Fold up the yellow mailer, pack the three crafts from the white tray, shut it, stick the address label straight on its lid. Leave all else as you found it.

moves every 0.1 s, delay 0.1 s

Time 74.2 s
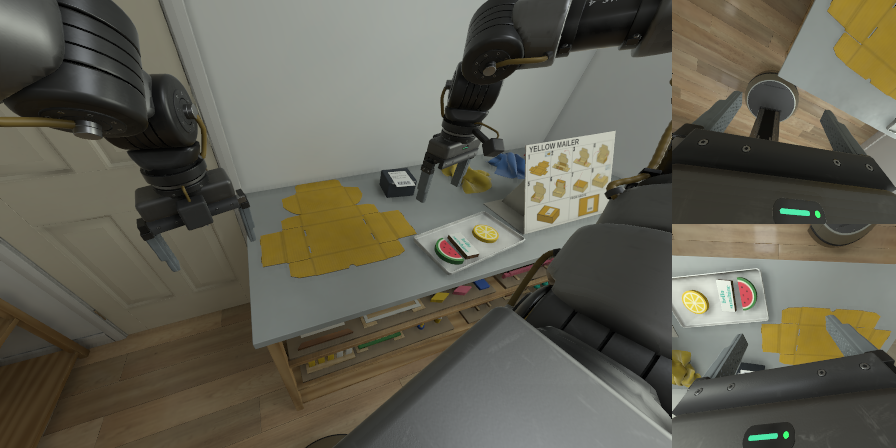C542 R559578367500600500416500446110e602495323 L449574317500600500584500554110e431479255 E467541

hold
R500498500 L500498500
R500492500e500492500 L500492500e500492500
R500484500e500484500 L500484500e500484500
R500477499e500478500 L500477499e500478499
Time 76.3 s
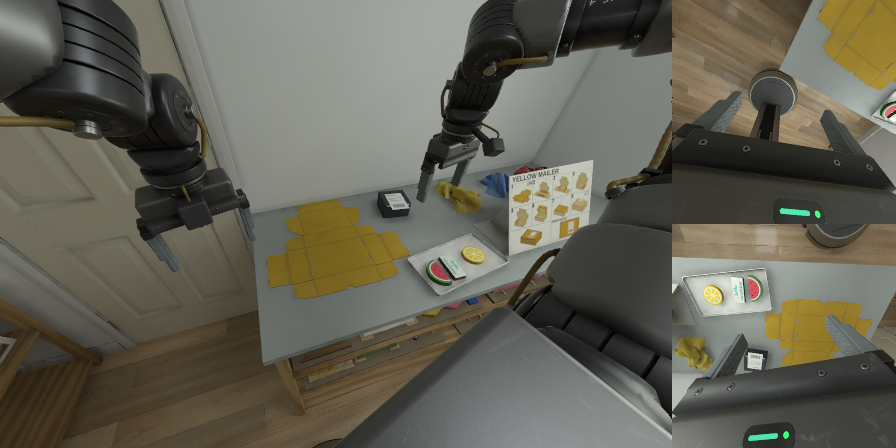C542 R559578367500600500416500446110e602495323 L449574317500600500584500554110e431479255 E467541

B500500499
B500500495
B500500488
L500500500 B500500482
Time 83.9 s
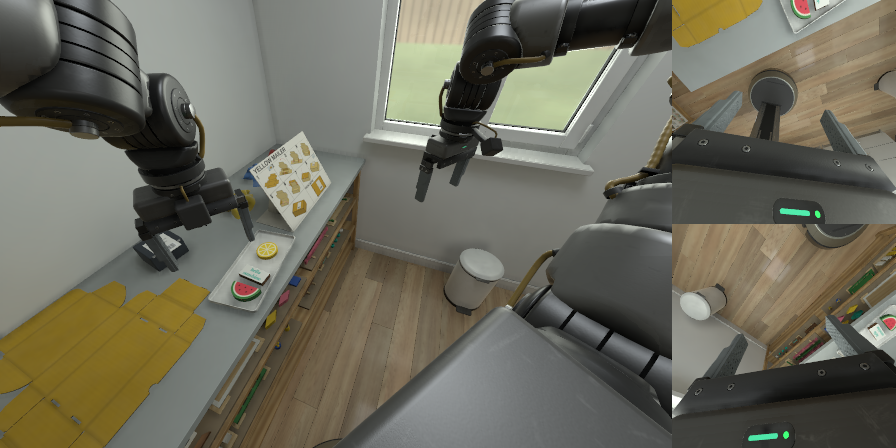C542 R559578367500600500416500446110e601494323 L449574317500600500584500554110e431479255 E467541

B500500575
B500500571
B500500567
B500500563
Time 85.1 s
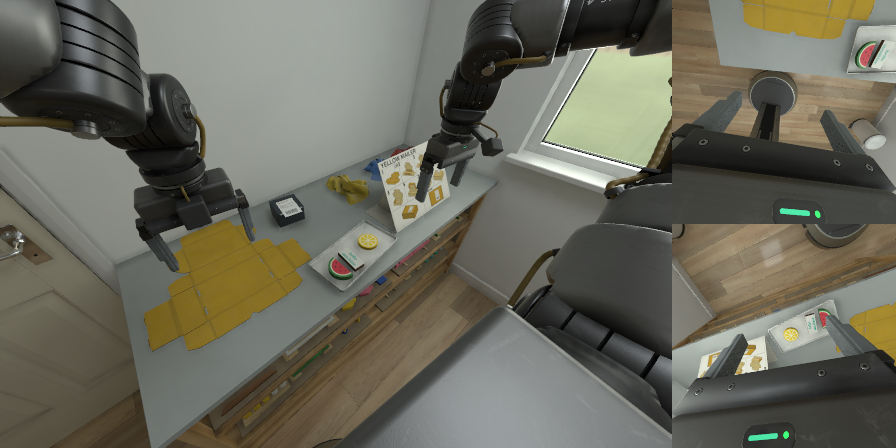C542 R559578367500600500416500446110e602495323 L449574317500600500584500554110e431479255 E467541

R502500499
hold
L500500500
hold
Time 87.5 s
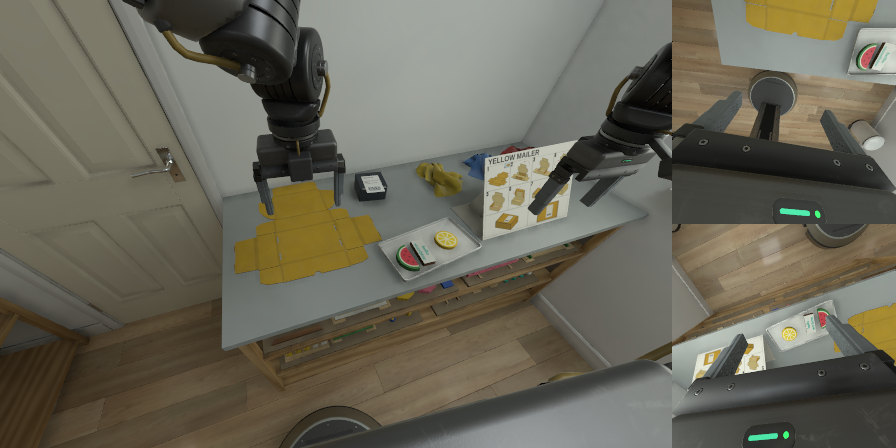C546 R609578335498600502402498479110e634497277 L485572330500600500598500520110e446477279 E489546

R516515491502496504500e517516484
R516519490502494504500e520521483
R514524489503493505500e522527483
R510528488503491506500e523532483
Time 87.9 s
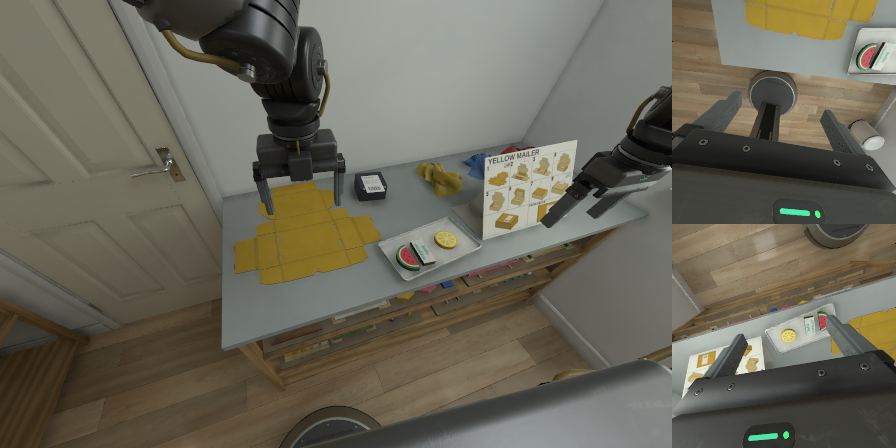C546 R615583332493600504404494473110e639502272 L485572330500600500598500520110e445477279 E489546

R506532489503490506500e523537485
R500537490504487506500e522542488
R492541492504485507500e520546492
R484543494505482507500e516550498
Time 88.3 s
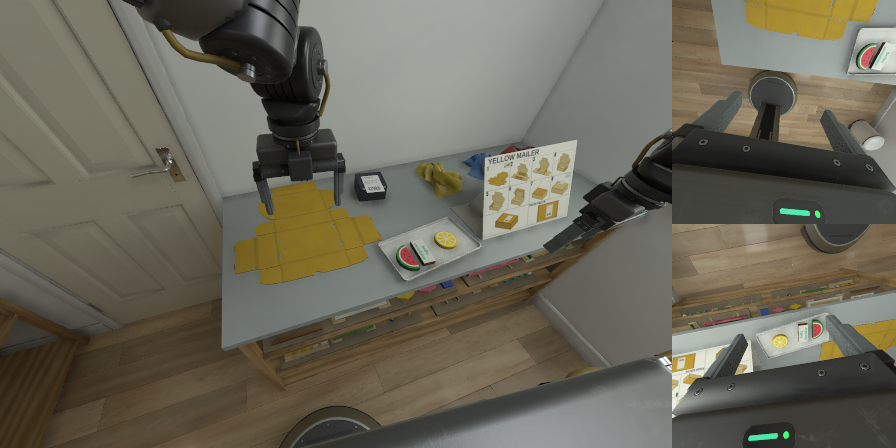C546 R617599327482598507411487456110e651522265 L485572330500600500598500520110e445477279 E489546

R475544497505479507500e514553503 L499500500
R465543500506476507500e508554512
R456541503507474507500e503553519
R450537505509472507500e498550524 L500500500
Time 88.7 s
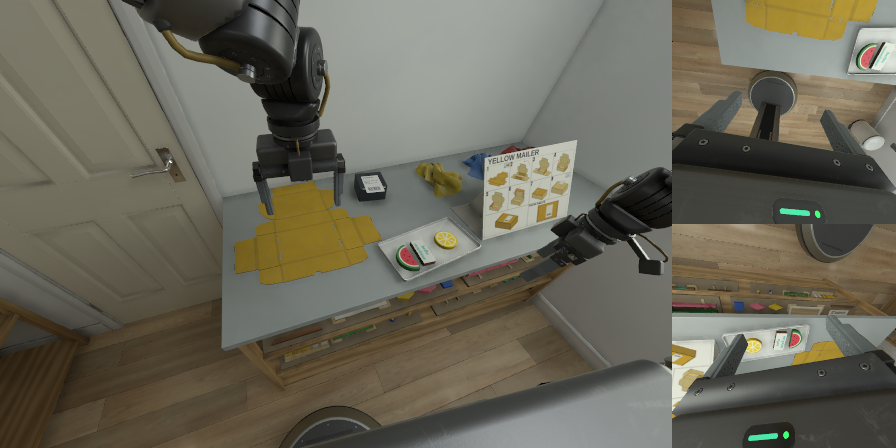C546 R605617327469595507431483430110e654544269 L485572330500600500598500520110e445477279 E489546

R443533506510469506500e493548530 Le501500500
R438527507512466504500e487544538
R435520508513464503500e481533545
R435516507514463502500e477528546
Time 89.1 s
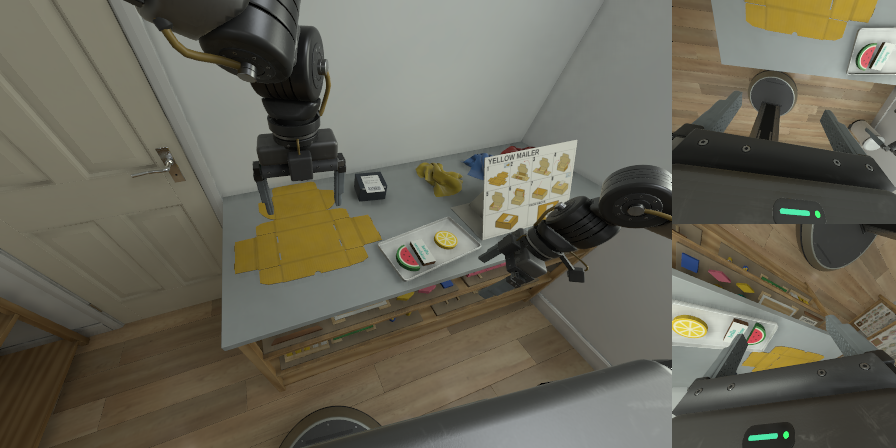C546 R585628329460592505464490407110e651558279 L485572330500600500598500520110e445477279 E489546

R437510507516463500500e472519549
R439506504517462498500e468511551
R444502504517461496500e465501552
R451499503518461495500e463493549
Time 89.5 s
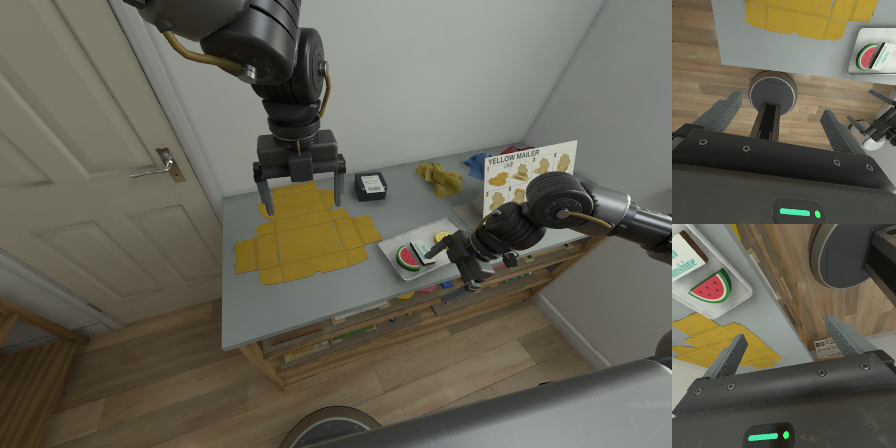C546 R557634331458591502524513404110e637567304 L485572330500600500598500520110e446477279 E489546

R458497503518462493500e462484546
R464495503518463492500e461479542
R471493505518465490500e461474538
R479493506518468489500e462471532
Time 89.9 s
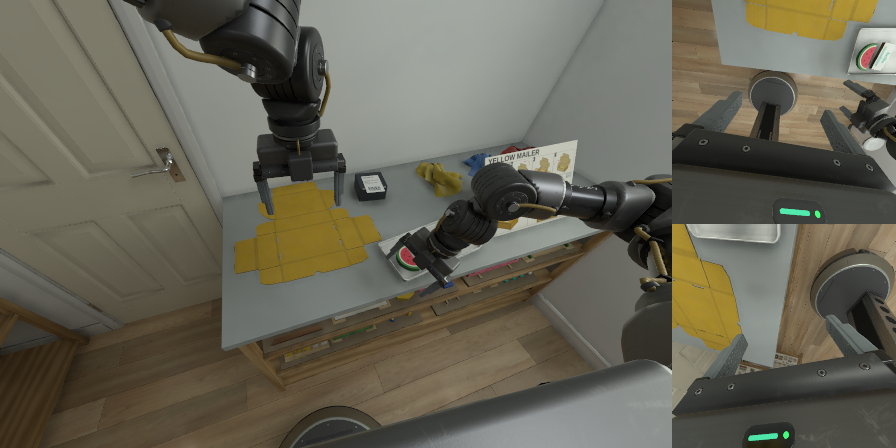C546 R540632333466594505571529436110e621559321 L485572330500600500598500520110e446477279 E489546

R485492507517470489500e463467527
R490491508516472488500e465466522
R494490509515474488500e467465517
R498491509513477488500e470469513
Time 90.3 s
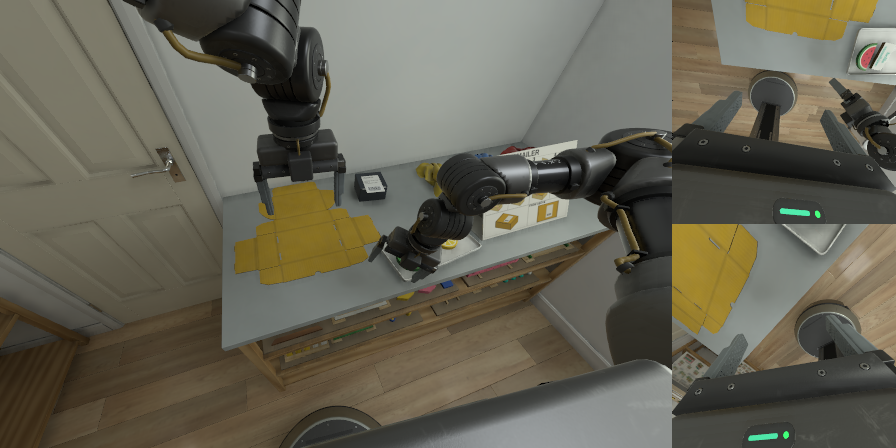C546 R534630336477596516594526478110e607546331 L485573330500600500598500520110e446477279 E489546

R500491510512480489500e473471509
R502490510511483490500e477474506
R503491509509486491500e480475503
R503492507507489492500e484479502
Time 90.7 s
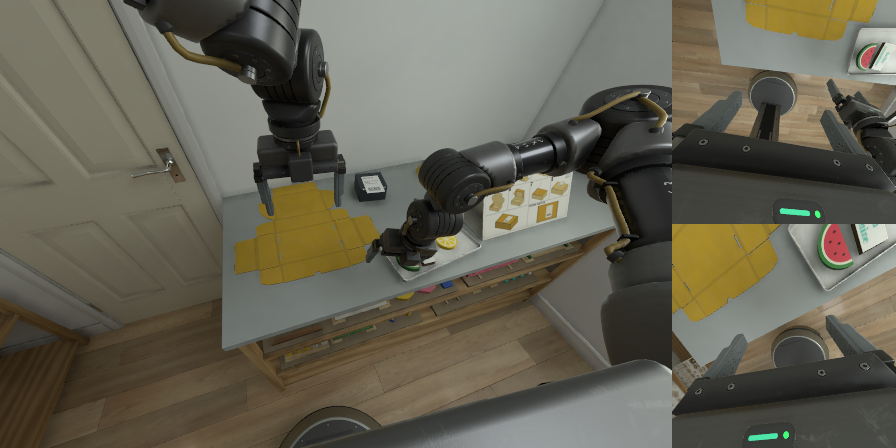C546 R534626340485595526599514506110e599537333 L485572330500600500598500520110e446477279 E489546

R502494506505492494500e488484501
R502495504504495496500
R501497502502497498500
hold
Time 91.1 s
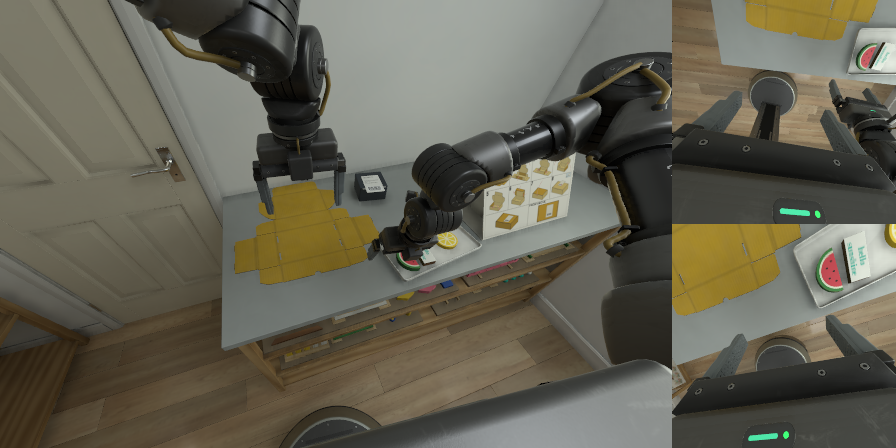C546 R536623342490594533598503519110e594529334 L485572330500600500598500520110e446477279 E489546

hold
R496506523503500500484 L487512512502483495489
R492512545505500501469 L473524524503465489479
R490516558506501502500e502521504 L464532532503456486500e436527532
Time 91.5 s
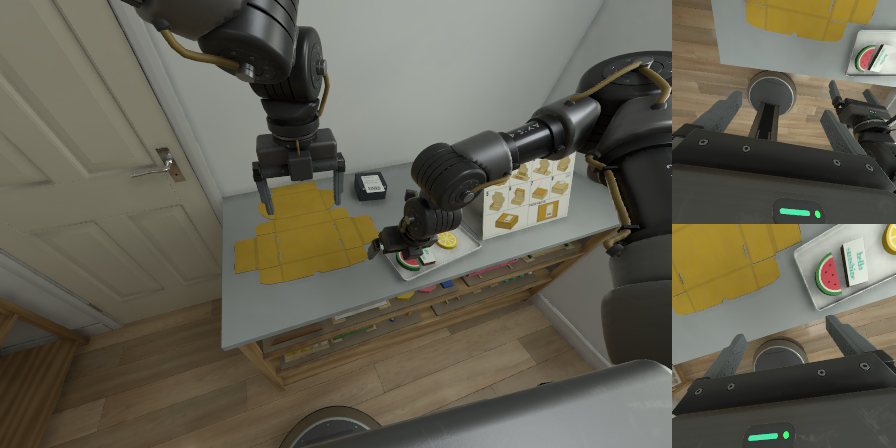C546 R534624348490593535598503520110e594533335 L482574334504600502594496534107e436480285 E489546

R488516559506501502460 L463532534503455486478e434534530
R489515559507500502471 L465531532504455486500e438536524
R491514556507500502470 L467530530505455486490e442541519
R492513556507500502500 L469529528505456487500e449540514
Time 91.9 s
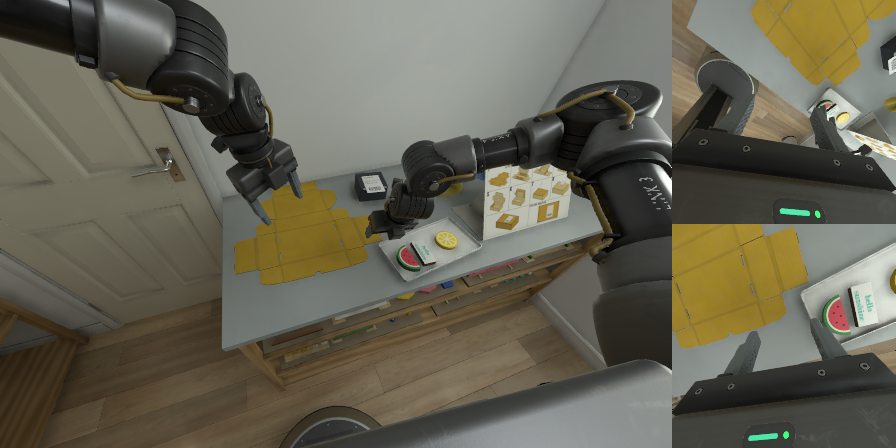C546 R531630368488590541598503520063e594539335 L470586344518598512560480577078e418491292 E489546

R491514556507500502482 L468531529504456487489
R490514558507500502500 L467532531504456486500
R490515558507500503482 L466533531504455486489
R490514558507500503500 L467534531505456486500
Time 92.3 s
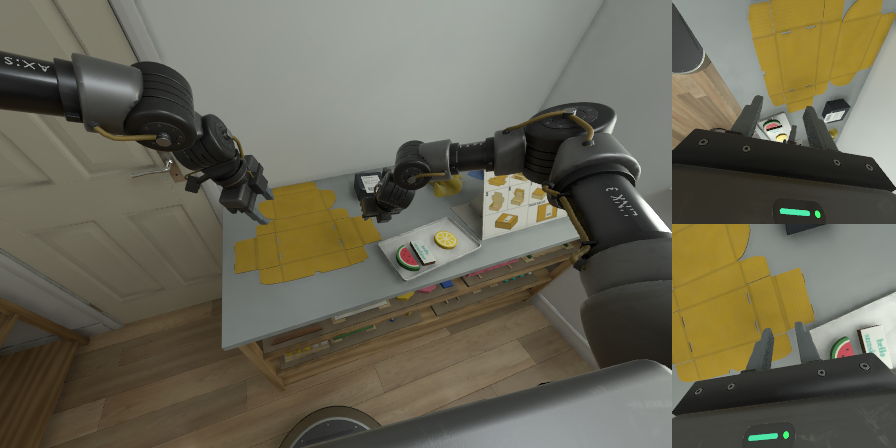C546 R527637394486586550598504520024e586549339 L455601358523592533490468594050e396511298 E489546

R490514557507500502483e472520506 L467535531505456485489e481538508
R490513557507500502500e468521505 L467537531505456485500
R490512553507500502500e465522504 L467538531505457485488
R494508534 L467539532505456484500
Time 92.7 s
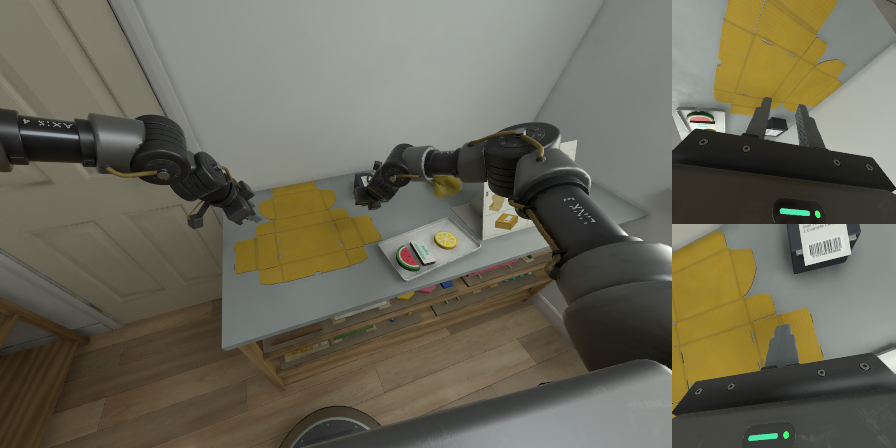C546 R523643417484581557598505521000e573558341 L441616371514585550431472567028e390527302 E489546

R497503514 L468539532505456484489
L469538530505457485500
L469539530505456485488
R501499499501500500500 L468539531506456485500
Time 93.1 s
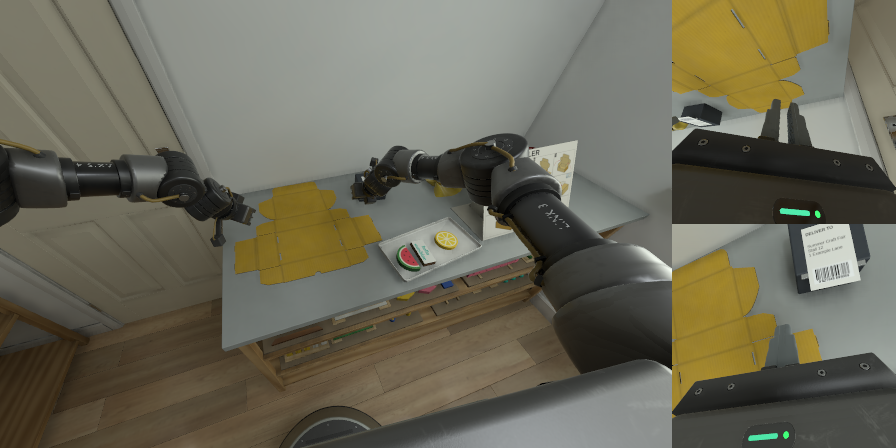C546 R522644423483579559598505521000e571560341 L428632383498580559401489512005e391546306 E489546

R500500500 L470537530505459486500
L481524519503474491500
R499500500 L493509507502489496500
hold
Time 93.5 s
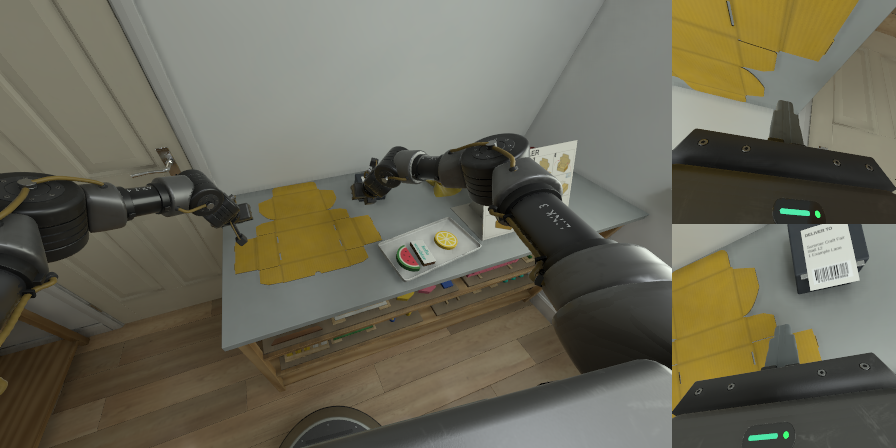C546 R522644423483579559598505521000e571560341 L417645392483579559406505466000e396558308 E489546

hold
L502498501
hold
hold
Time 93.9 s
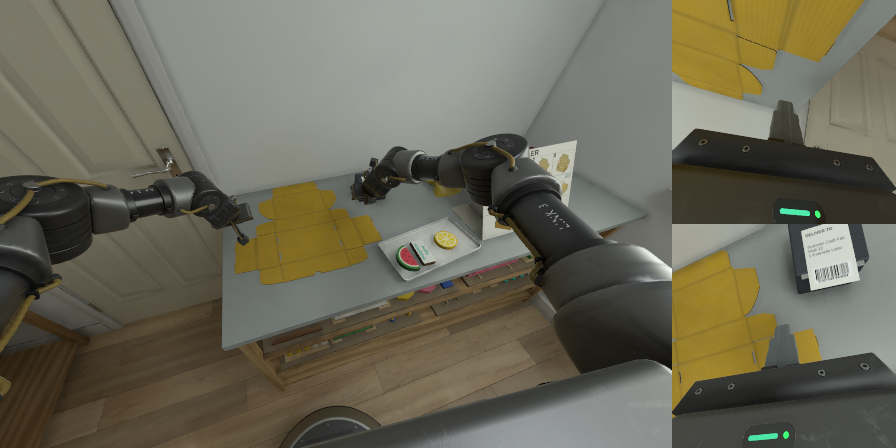C546 R522644423483579560598505521000e571560342 L417644393483578560406506466000e396558308 E489546

R501500500
hold
hold
L500499500
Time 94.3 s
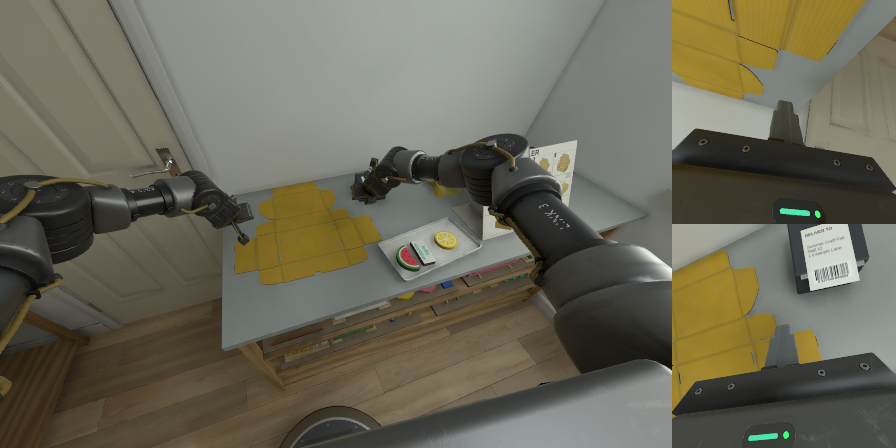C546 R522644423483579560598505521000e571560341 L417644393483578560406506466000e396558308 E489546

hold
hold
hold
R497514505502500501500 L500514505501500501500
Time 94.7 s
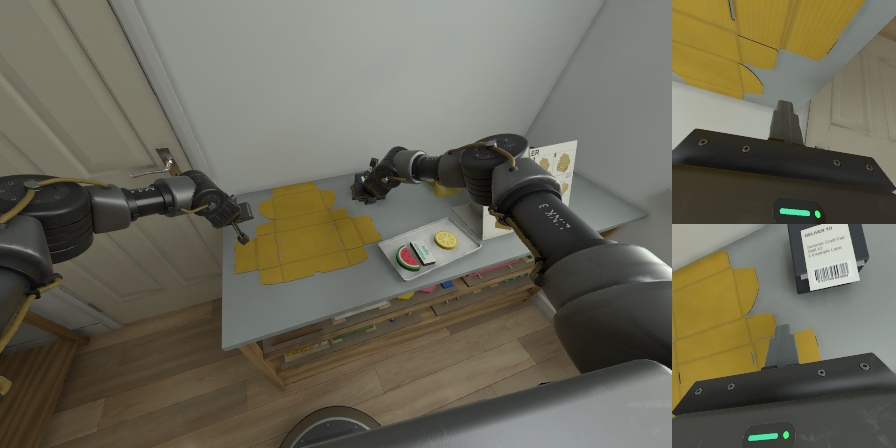C546 R522644423483579560598505521000e571560341 L418644393483578560406506466000e396558308 E489546

R495528510503499501500 L499528510503500501500
R494539513503499501500 L499538514503500501500e519529504
R494537515504500501500 L498537515504499501500e519529502
R493537514504500501500 L499536514504500501500e522532502
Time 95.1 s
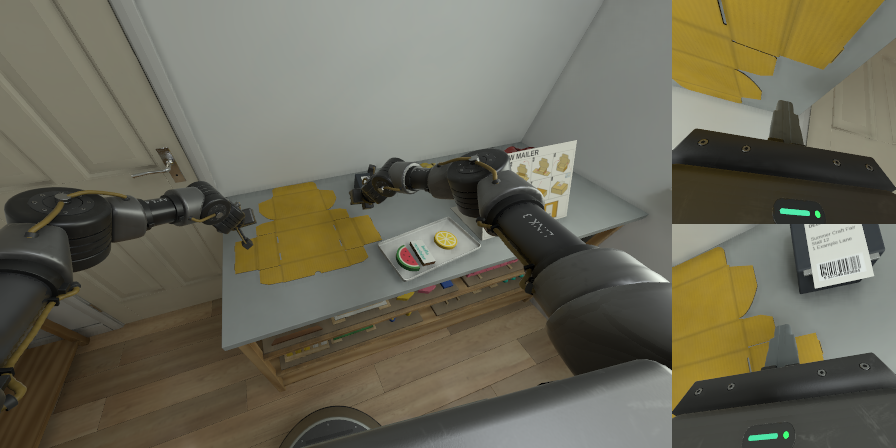C546 R520655427482576562597506522000e563572340 L417655397482576562406506466000e403568309 E489546

R494534512504500501500 L499534511504500501500
R495525506503500501500 L500525507503500501500
R498516500 L502516501
R499511497 L503511499
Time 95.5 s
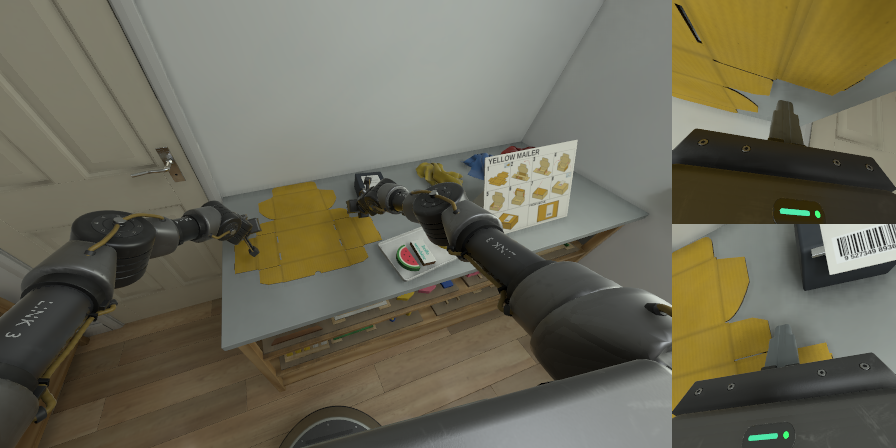C546 R518667431481573565597506522000e553585335 L417667401481574565406506466000e410578309 E489546

R499511496 L503510498
L502507498
hold
R500501500 L500500500
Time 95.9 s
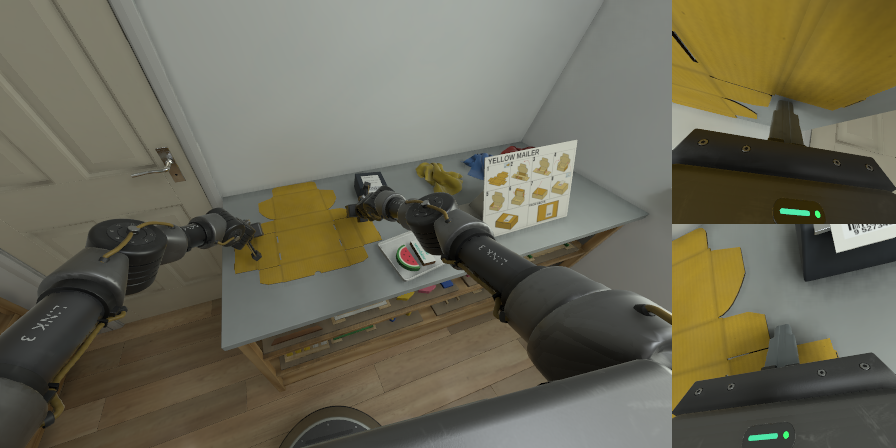C546 R518670431481573565597506522000e551587335 L418670401481573565406506466000e411581309 E489546

hold
hold
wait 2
L499501501
hold
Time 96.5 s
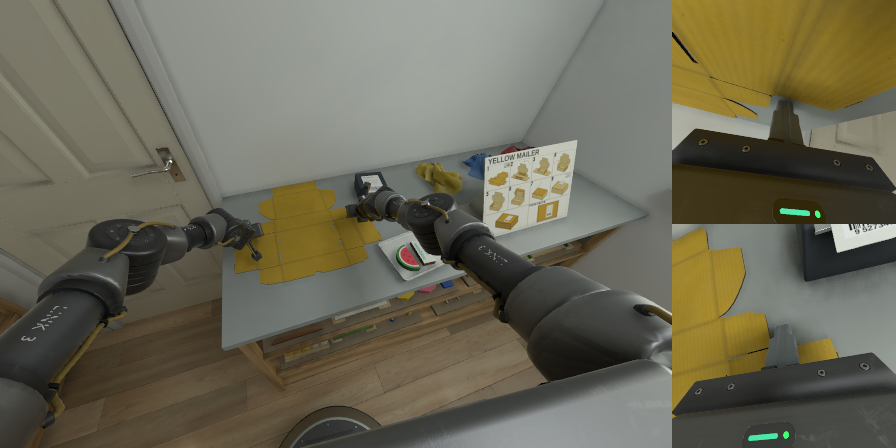C546 R518670431481573566597506522000e551587335 L418670401481573565406506466000e412581309 E489546

hold
hold
L500502500
hold
L500503500
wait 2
R498501495 L505502497
R495501490 L508501494
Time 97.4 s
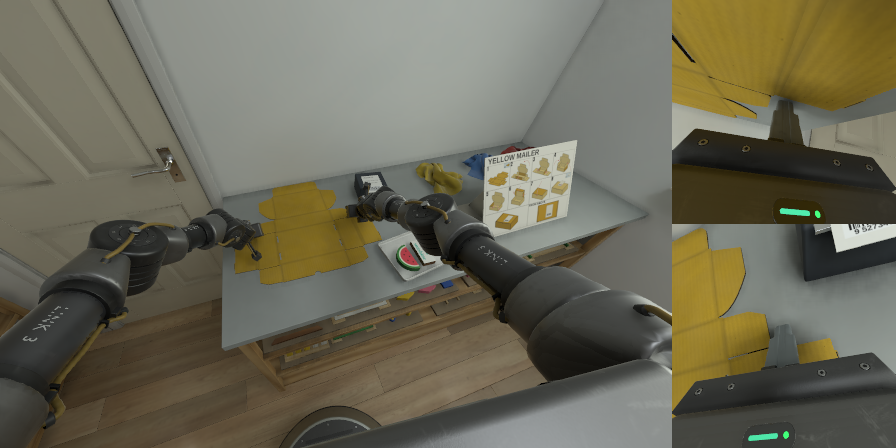C546 R518670431481573566597506522000e552587335 L417670401481573566406506466000e412581309 E489546

R491501489 L504500492
R487501491 L495501492
R483501492 L486501493
R478501493499499500500 L480501494
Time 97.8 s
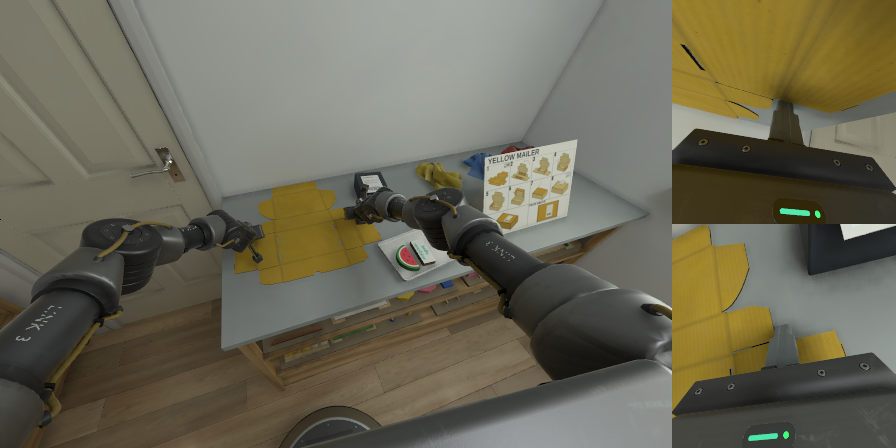C546 R514670427481573566598505521000e553585336 L417670398481573566406506466000e407580308 E489546

R476501493 L478501493500499500500
R477501492 L478501492
R479501490 L480501489
R480502487500499500500 L481501486
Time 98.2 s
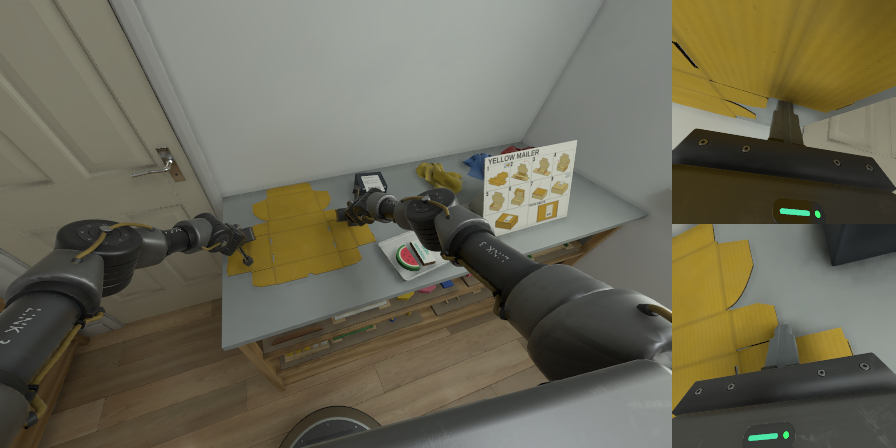C546 R506670425481573566597505522000e549585335 L410670395480573566407506465000e400578306 E489546

R482502482 L484501482e474498488
R487502478 L488501478
R493502475 L493501475
R498502473 L499501473
